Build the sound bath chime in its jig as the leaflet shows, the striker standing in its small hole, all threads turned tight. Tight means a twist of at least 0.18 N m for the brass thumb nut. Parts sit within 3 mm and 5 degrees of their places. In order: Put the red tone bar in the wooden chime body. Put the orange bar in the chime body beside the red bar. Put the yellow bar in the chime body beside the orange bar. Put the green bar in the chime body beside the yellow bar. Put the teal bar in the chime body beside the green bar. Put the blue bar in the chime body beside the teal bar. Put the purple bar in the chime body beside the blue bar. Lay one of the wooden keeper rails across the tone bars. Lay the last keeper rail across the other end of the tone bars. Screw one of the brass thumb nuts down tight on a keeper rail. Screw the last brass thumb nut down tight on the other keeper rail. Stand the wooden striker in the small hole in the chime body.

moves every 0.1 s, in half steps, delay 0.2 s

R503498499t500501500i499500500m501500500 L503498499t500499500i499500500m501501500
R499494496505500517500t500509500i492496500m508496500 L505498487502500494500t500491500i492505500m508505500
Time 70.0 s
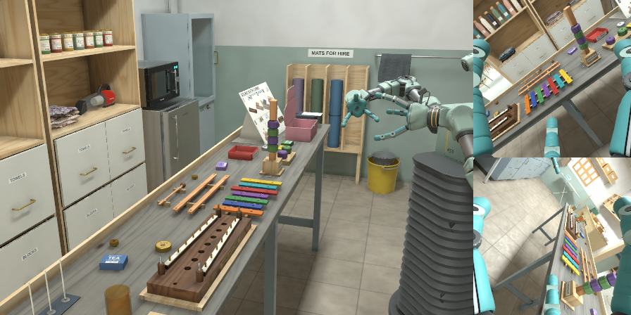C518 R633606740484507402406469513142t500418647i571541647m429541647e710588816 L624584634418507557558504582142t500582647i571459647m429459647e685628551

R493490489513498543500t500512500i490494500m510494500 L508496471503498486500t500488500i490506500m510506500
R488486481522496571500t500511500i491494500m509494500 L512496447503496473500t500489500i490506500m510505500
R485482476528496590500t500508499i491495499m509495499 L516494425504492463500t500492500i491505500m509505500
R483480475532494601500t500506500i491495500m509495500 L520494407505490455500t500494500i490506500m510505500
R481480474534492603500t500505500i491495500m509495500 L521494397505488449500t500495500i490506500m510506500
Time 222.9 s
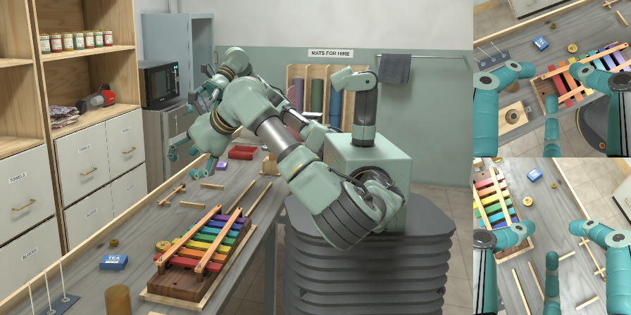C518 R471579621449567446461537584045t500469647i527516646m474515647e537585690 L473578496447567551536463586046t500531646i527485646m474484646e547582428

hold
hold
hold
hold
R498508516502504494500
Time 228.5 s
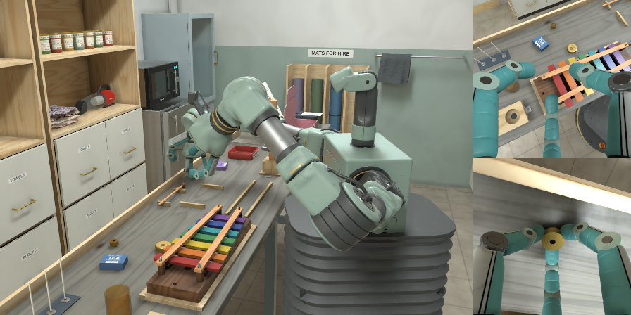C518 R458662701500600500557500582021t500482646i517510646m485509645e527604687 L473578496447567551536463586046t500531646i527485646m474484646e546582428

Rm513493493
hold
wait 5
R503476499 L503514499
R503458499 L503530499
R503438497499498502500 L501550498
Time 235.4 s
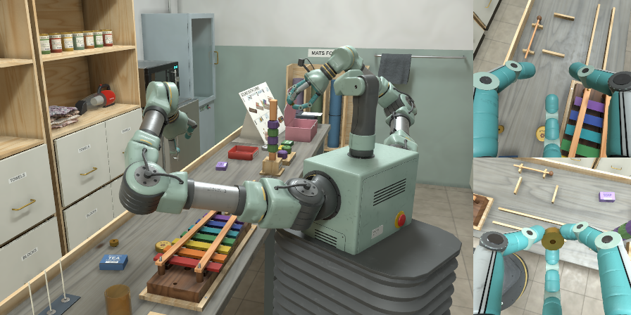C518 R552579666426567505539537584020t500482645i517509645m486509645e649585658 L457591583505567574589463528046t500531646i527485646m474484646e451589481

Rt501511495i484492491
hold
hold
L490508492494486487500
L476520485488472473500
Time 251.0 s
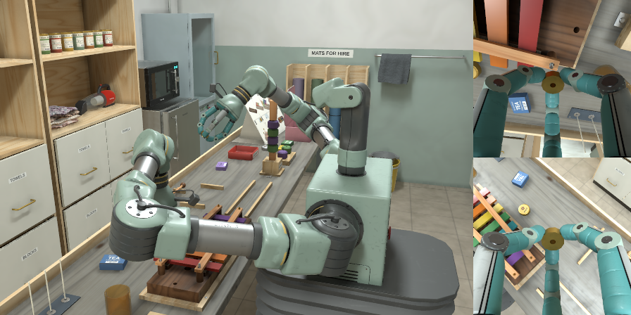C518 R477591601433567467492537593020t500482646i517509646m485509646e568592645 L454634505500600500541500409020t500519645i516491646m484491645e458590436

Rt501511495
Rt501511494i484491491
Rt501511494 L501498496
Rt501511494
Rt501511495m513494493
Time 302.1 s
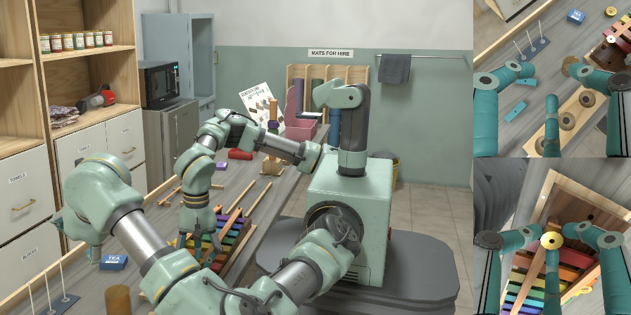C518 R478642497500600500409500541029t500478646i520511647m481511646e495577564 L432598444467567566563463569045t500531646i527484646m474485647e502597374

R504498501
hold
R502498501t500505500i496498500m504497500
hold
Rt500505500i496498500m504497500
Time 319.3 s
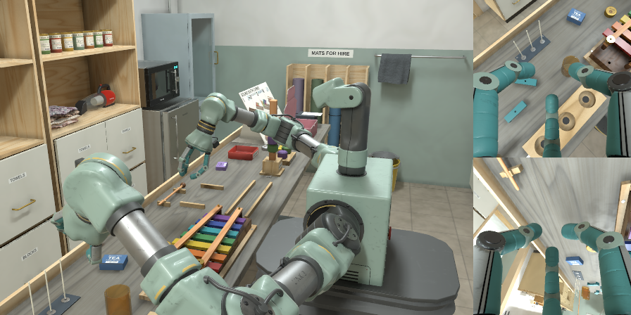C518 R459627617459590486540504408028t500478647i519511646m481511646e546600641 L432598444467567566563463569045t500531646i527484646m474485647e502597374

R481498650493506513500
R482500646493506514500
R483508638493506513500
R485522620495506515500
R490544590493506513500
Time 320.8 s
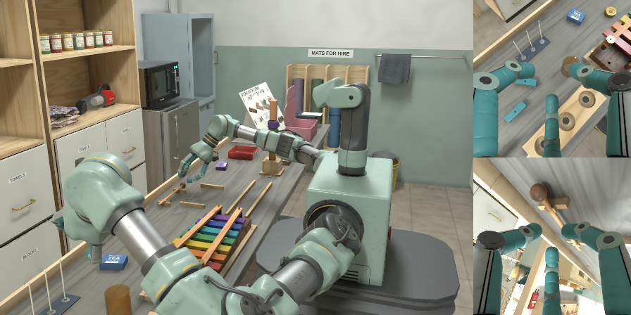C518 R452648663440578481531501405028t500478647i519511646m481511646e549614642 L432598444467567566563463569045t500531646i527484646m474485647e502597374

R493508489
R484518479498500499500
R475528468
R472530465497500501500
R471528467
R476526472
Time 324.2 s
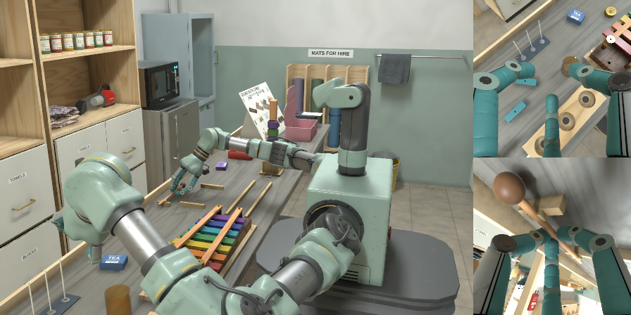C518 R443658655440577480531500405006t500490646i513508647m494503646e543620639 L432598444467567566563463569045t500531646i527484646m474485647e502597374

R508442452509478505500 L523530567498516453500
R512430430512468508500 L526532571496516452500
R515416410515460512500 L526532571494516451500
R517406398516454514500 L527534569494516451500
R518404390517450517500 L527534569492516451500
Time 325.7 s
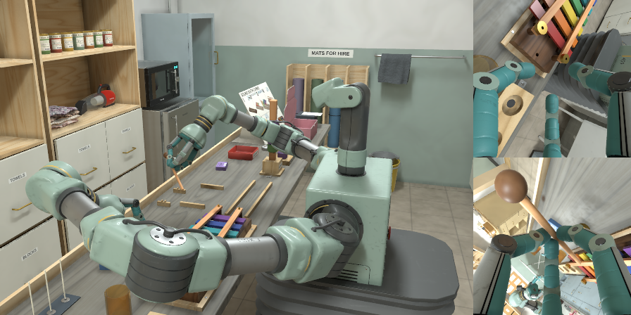C518 R450616602443569455582542460006t500490646i513507647m494503645e546607641 L446616478545570556532429563045t500531646i527484646m474484647e474587401

R520476359520444539500
R521482355520444539500
R521484357520444541500 L503498499
R523484356518444545500
R523484356516446546500
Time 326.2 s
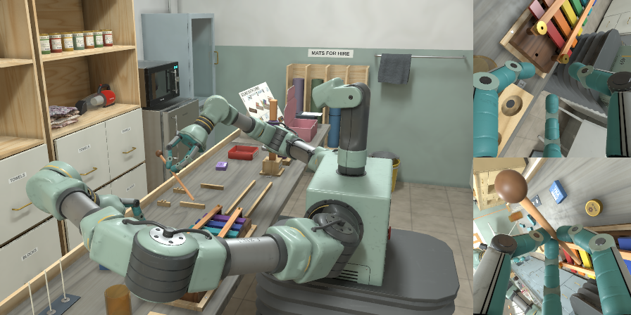C518 R453610576446563444578563496006t500490646i513507647m494503645e539607637 L446616478545570556532429563045t500531646i527484646m474484647e474587402

R523484356515448548500
R523484357515450548500
R523484357514450550500
R523484356514452551500m502502500
R523486356513452553500
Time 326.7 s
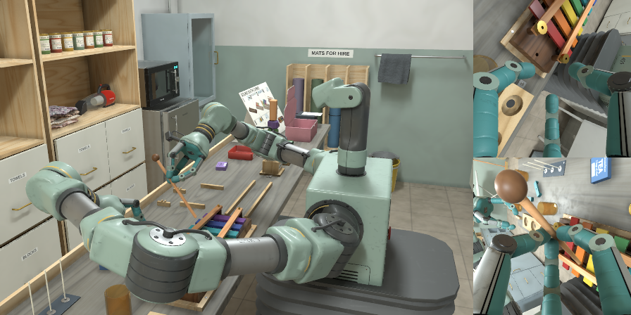C518 R457607547452555432550581530006t500490646i513507647m494503645e527609630 L446616478545570556532429563045t500531646i527484646m474484647e474587401

R523486357512454555500
R522484359512456555500
R522486366510460555500
R520492382509466548500
R517502404505472540500
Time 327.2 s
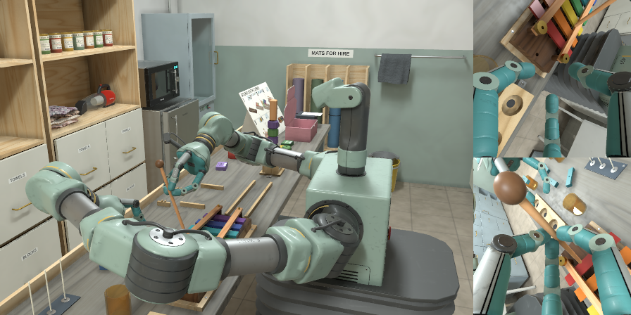C518 R462604515458545421501587549006t500490646i513507647m494504646e513609617 L446616478545570556532429563045t500531646i527484646m474484647e474587401

R513518434503480529500
R510534461502488518500
R507544481
R504550495
R503550499499500502500
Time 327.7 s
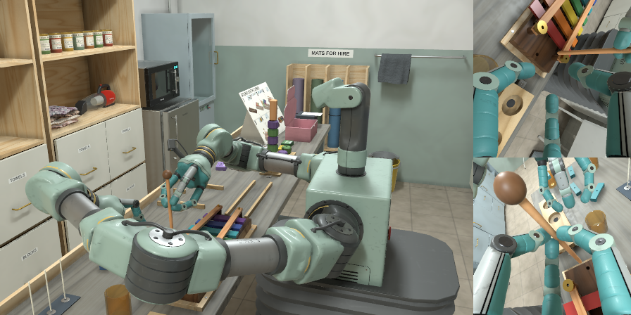C518 R464605496463539416469581550006t500490646i513507647m494504646e504611607 L446616478545570556532429563045t500531646i527484646m474484647e474587401

R504552501
R504550501
R504544501
R502528501
hold
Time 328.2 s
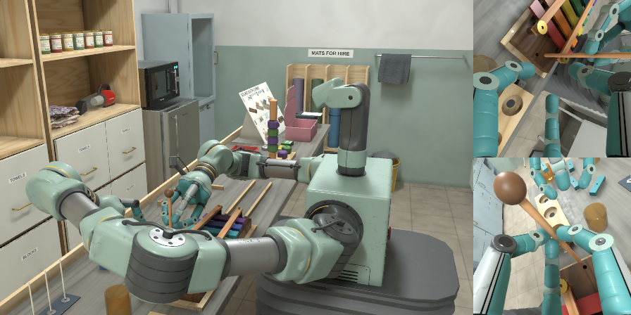C518 R465615495463538415467580550006t500490646i513507647m494504646e505619607 L446616478545570556532429563045t500531646i527484646m474484647e474587401

hold
hold
R504498501
hold
hold
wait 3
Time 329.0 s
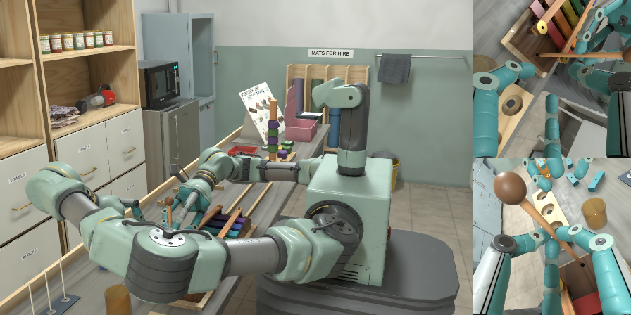C518 R465620495463538415467580550006t500490646i513507647m494504646e506622607 L446616478545570556532429563045t500531646i527484646m474484647e474587401

R506504502
R506510502502500501500
R506514502504500499500
R506514502
hold
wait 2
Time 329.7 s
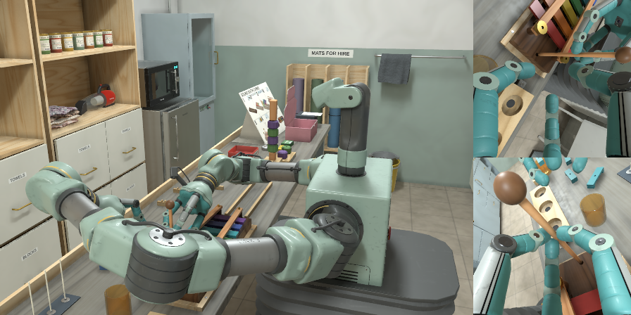C518 R465622495463540416468579552006t500490646i513507647m494504646e506623607 L446616478545570556532429563045t500531646i527484646m474484647e474587401

hold
R503500499
R503500499501500503500
hold
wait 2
R504500501
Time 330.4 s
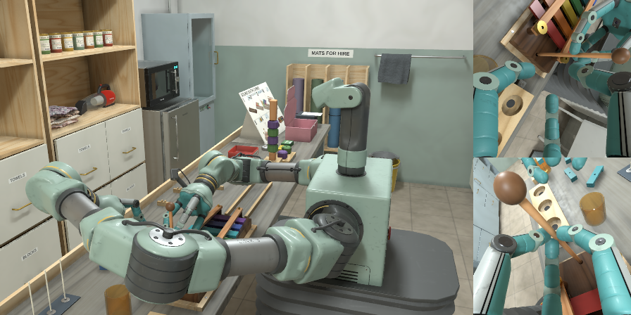C518 R465623495463540416467579552006t500490646i513507647m494504646e506623607 L446616478545570556532429563045t500531646i527484646m474484647e474587401

R504502501
R504506501
R504506501
R502506501
R502506501i494496497
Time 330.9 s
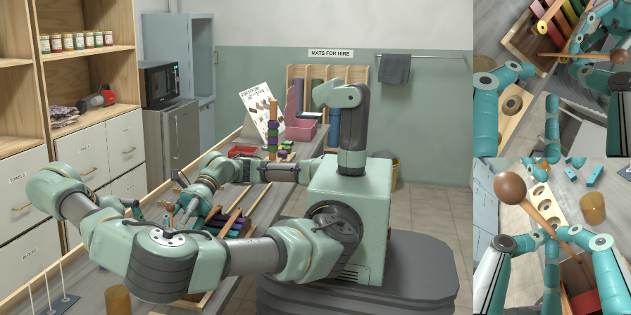C518 R465624495462540416467578552006t500490646i513507647m494504646e506624607 L446616478545570556532429563045t500531646i527484646m474484647e474587401

R502510501
R504512501
R504516501
R504516501
R504518501
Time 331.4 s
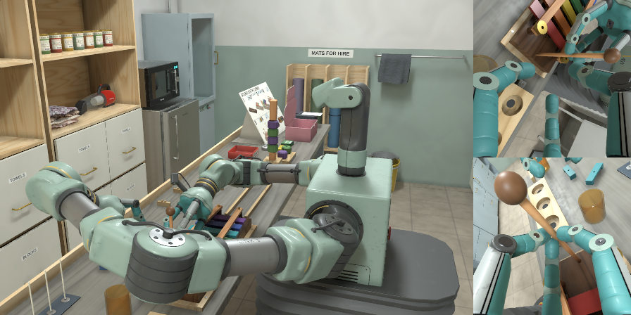C518 R465626495463540416467578552006t500490646i513507647m494504646e507625607 L446616478545570556532429563045t500531646i527484646m474484647e474587401

R502518501
R503518499
R503514499
R504510501
R504504501
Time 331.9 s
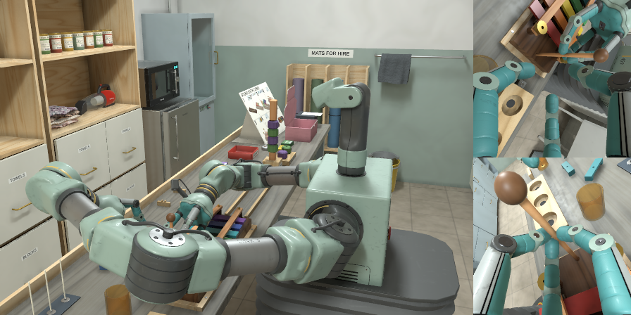C518 R465630495462540416467578552006t500490646i513507647m494504646e507628607 L446616478545570556532429563045t500531646i527484646m474484647e474587401

hold
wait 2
Rt500501500i497498499m501501500
Rt500501500i500501500m500501500
Rt500498500i501501500m499501500
Rt500497500i502502500m497502500
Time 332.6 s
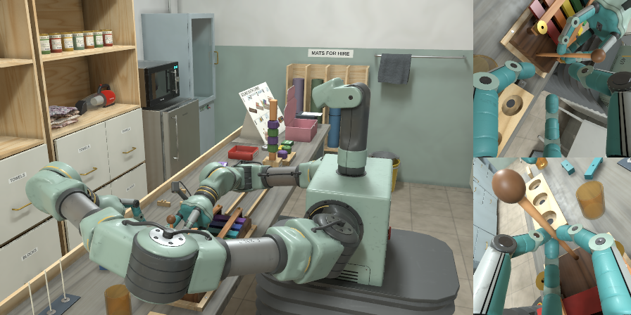C518 R465631495462540416467578552006t500489646i513507647m494503646e508630607 L446616478545570556532429563045t500531646i527484646m474484647e474587401

Rt500496500i503502500m496502500
Rt500492500i506504500m490506501
Rt500493500i504502500
Ri502501499
Rm496502500
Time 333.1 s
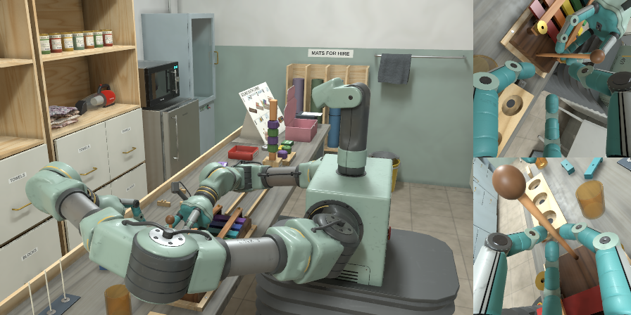C518 R465632495462540416467578552019t500483646i518510647m488507646e508630607 L446616478545570556532429563045t500531646i527484646m474484647e474587401

Rt500499500i499500500m498501500
R507492511t500494500i504503500m494503500
R514484526m495503500
R521476543
R528468554501500498500
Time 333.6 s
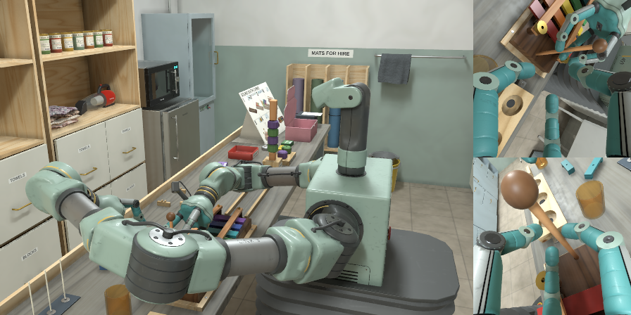C518 R465631495463540416467578552030t500477646i520511647m480511646e508630607 L446616478545570556532429563045t500531646i527484646m474484647e474587401

R527460556503502491500
R524450553509506482500
R519440543516510472500
R513430530522514461500
R508426520527520454500
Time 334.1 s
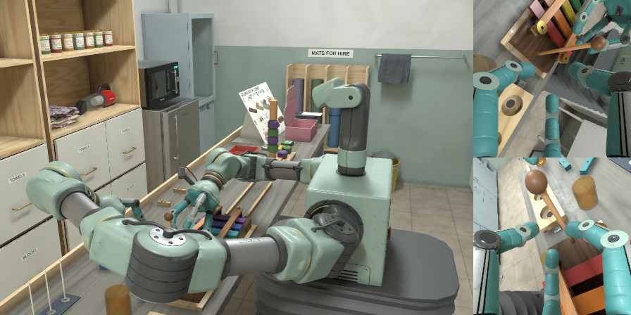C518 R469625505463544418472579555036t500474646i523513646m478513646e512624615 L446616478545570556532429563045t500531646i527484646m474484647e474587401

R505426510530522451500
R501426503532526452500
R496428494533528454500
R490434480532528458500
R484444462528526461500
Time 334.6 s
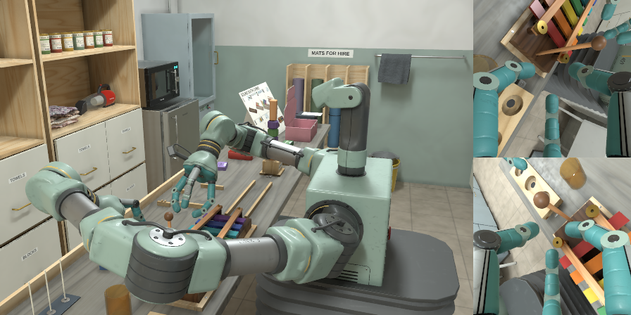C518 R470611509471569434505570571036t500474646i523513646m478513646e509599611 L446616478545570556532429563045t500531646i527484646m474484647e474587401

R481458451524524468500
R482470449519520477500
R486480461514514486500
R493488478
hold
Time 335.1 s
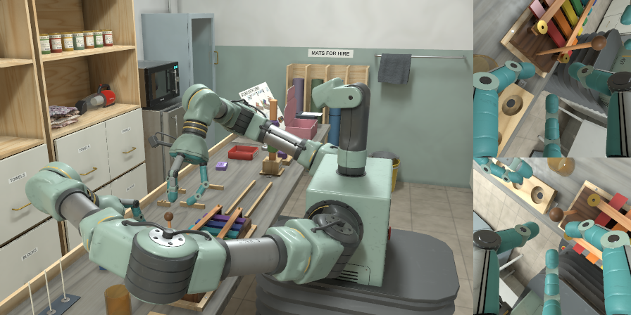C518 R467603501480585452533552579036t500474646i523513646m478513646e504576593 L446616478545570556532429563045t500531646i527484646m474484647e474587401

hold
hold
hold
hold
hold
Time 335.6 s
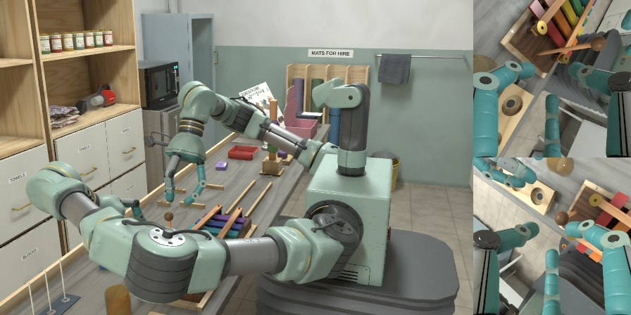C518 R466602500480587454535550579036t500474646i523513646m478513646e503573588 L446616478545570556532429563045t500531646i527484646m474484647e474587402

R495512502
R488528504
R482540504
R483540500
R488534498
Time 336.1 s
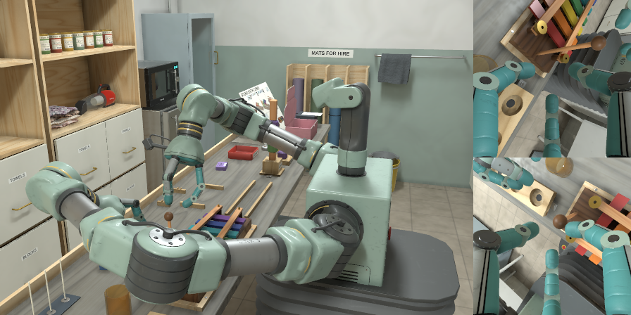C518 R464605500480587454535550579036t500474646i523513646m478513646e502574588 L446616478545570556532429563045t500531646i527484646m474484647e474587401

R494526494
R496520492
R499516491
R500510494
hold
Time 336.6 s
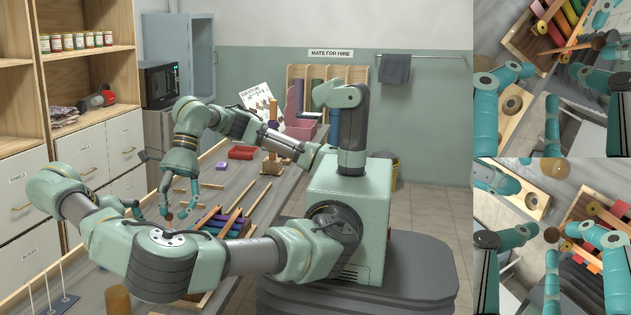C518 R462611499480587454535550579036t500474646i523513646m478513646e500579588 L446616478545570556532429563045t500531646i527484646m474484647e474587401

hold
Rt500504500i497498500m503498500
Rt500511500i490494500m509495500
Rt500502499i497498499m503498499
Rt500502500i498499500m502499500
Rt500501500i499500500m501500500
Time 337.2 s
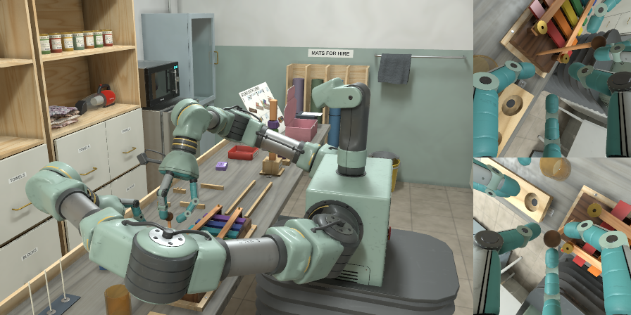C518 R462612498480587454535550579029t500478646i520511647m480511647e500580588 L446616478545570556532429563045t500531646i527484646m474484647e474587401

Rt500504500i496498500m503498500
Rt500502500i498499500m502499500
hold
Rt500501500i498499499m502499499
hold
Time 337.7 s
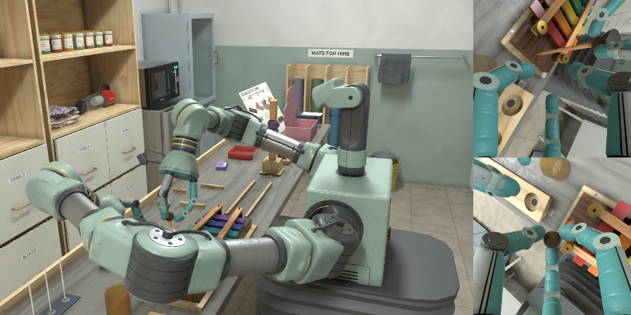C518 R461612498480587454535550579021t500482646i516509647m484509646e500580588 L446616478545570556532429563045t500531646i527484646m474484647e474587401

R503498499t500502499
hold
Rm502499499
Ri498498499
Rt500501500
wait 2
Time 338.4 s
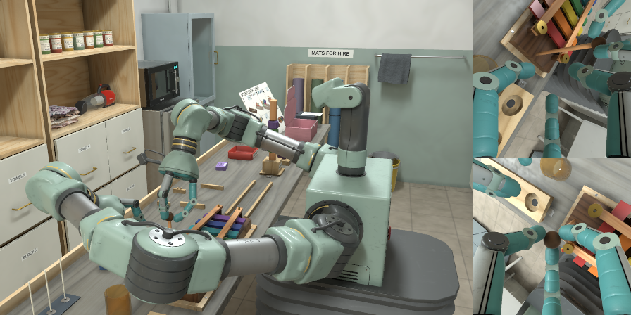C518 R461612498480587454535550579020t500482646i515509646m484509646e500580587 L446616478545570556532429563045t500531646i527484646m474484647e474587401

R506496496
R509498493
R511498487
R511498487
R509498486
R509498486i497500499
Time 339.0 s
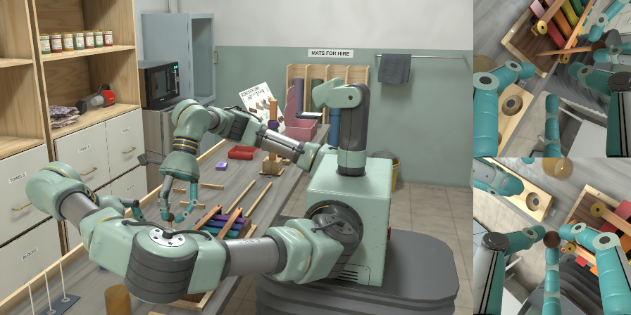C518 R462612497480587454535550579020t500482646i516508646m485509646e500580587 L446616478545570556532429563045t500531646i527484646m474484647e474587401

R508498488
R510498489
hold
Ri499499500m501499500
Rt500501500
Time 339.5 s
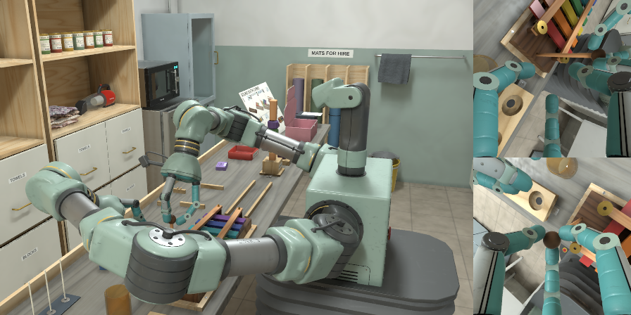C518 R463612494480587454535550579020t500482646i515509646m485509646e499579585 L446616478545570556532429563045t500531646i527484646m474484647e474587401

Rt500499500i501500500m499500500
Rt500498500i502501500m498501500
Rt500496500i503502500m497502500
Rt500495500i504503500m496503500
Rt500494500i505503500m495503500
hold
Ri503501500
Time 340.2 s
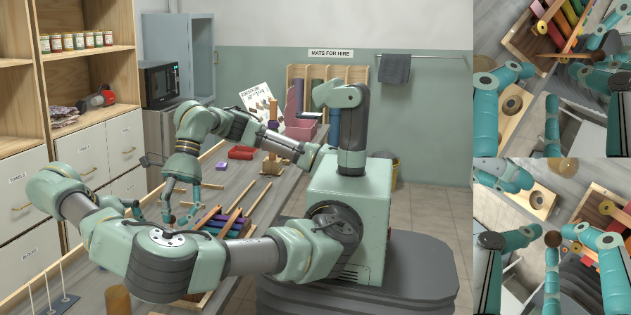C518 R464613493480587454535550579028t500477647i518511646m481511646e499579584 L446616478545570556532429563045t500531646i527484646m474484647e474587401

hold
hold
hold
R504496501
R504488506
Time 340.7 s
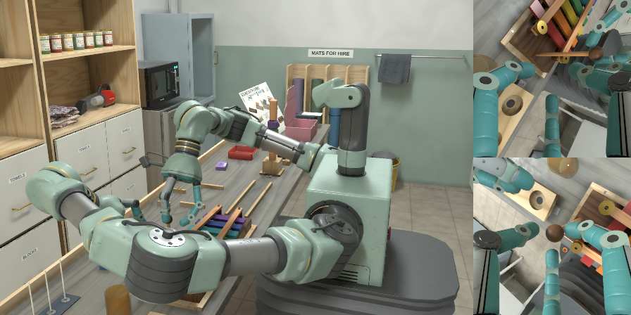C518 R464613493480587454535550579035t500474647i522513646m478513646e499579584 L446616478545570556532429563045t500531646i527484646m474484647e474587401

R507480511
R507472515
R511468517
R511468517
R510470514
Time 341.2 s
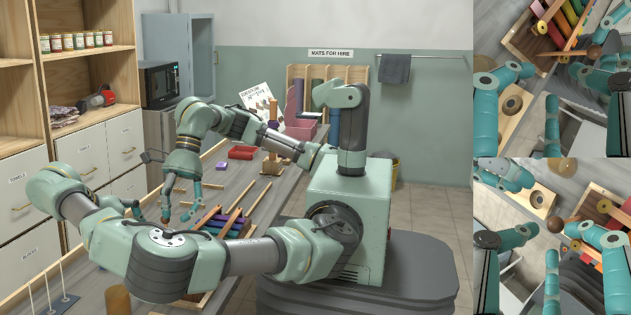C518 R464610495480587454535550579035t500474647i522513646m478513646e500578585 L446616478545570556532429563045t500531646i527484646m474484647e474587401

R507478511
hold
hold
hold
hold
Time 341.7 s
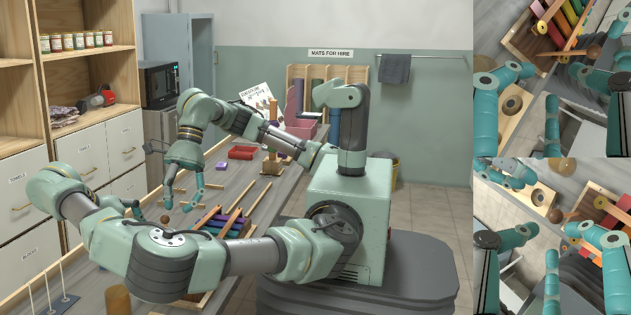C518 R465606497480587454535550579035t500474647i522513646m478513646e501575587 L446616478545570556532429563045t500531646i527484646m474484647e474587401

R490506499
R478514496
R473520493
R477522492
R486520491
R494516492
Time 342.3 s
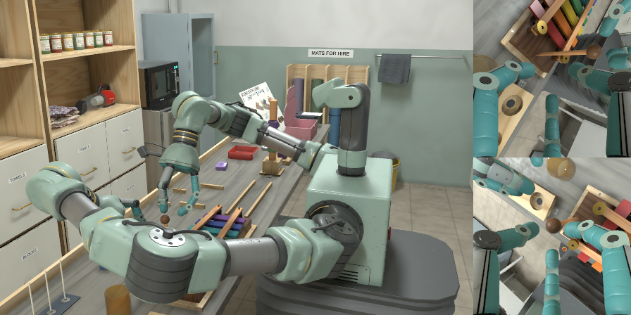C518 R462608496480587454535550579035t500474647i522513646m478513646e500576585 L446616478545570556532429563045t500531646i527484646m474484647e474587401

R498514493
R500514494
R499510496
hold
R503500499
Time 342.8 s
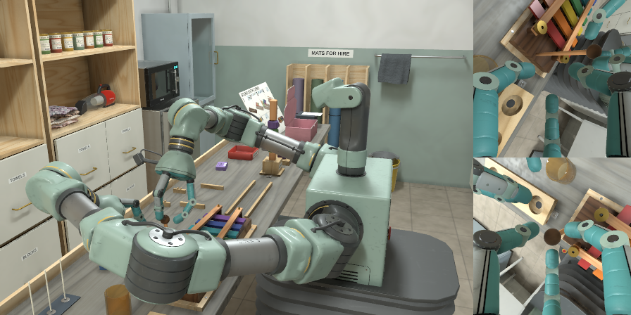C518 R460612494480587454535550579035t500474647i522513646m478513646e499579584 L446616478545570556532429563045t500531646i527484646m474484647e474587401

Rt500504500i497498500m503498500
Rt500511500i491495500m509495500
Rt500502499i497499499m502499499
Rt500502500i498499500m501499500
Rt500504500i496498500m504498500
Rt500504501i497498501m503498501
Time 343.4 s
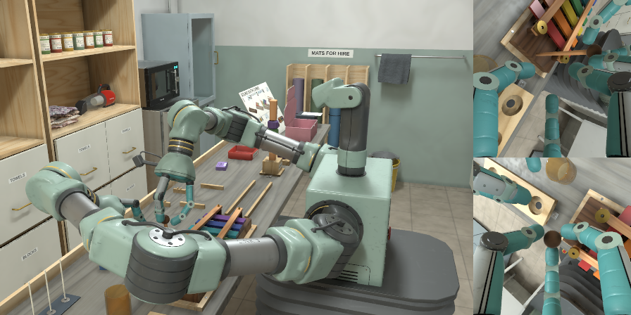C518 R460612494480587454535550579023t500481647i517510646m483510646e499579583 L446616478545570556532429563045t500531646i527484646m474484647e474587401

Rt500504500i496498500m504498500
Rt500502499i498499499m502499499
hold
R504498506
R507498509
R508498513
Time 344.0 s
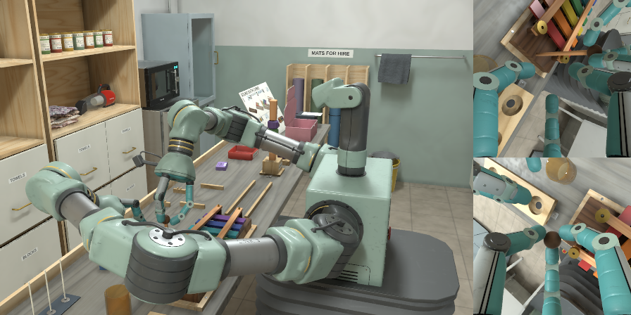C518 R460612494480587454535550579020t500483647i515509647m484509647e499579583 L446616478545570556532429563045t500531646i527484646m474484647e474587401

R508498513
R507498515
R508498513
R508496513
R509496512
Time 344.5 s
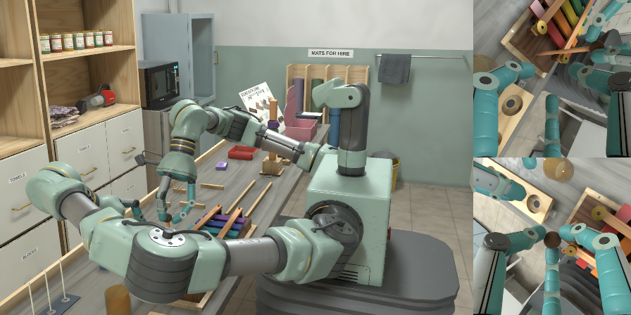C518 R461612496480587454535550579020t500483647i515509647m484509647e499580585 L446616478545570556532429563045t500531646i527484646m474484647e474587401

hold
hold
R503498503
hold
hold
R505498498
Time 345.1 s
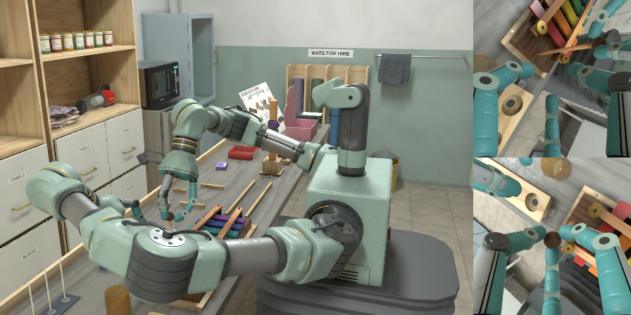C518 R461612498480587454535550579020t500483646i515509647m484509647e500580587 L446616478545570556532429563045t500531646i527484646m474484647e474587401

R507498492
R511498487
R510498484
R509498486
R509498486
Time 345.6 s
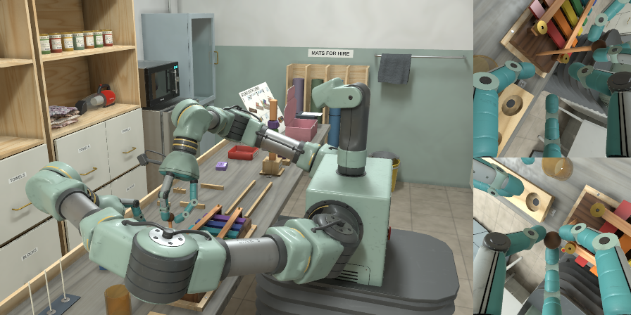C518 R462612496480587454535550579020t500483647i515509647m484509647e500579587 L446616478545570556532429563045t500531646i527484646m474484647e474587401

R508498488
R510498491
R506498494
Rt500501499
Rt500501500i499500500m501500500
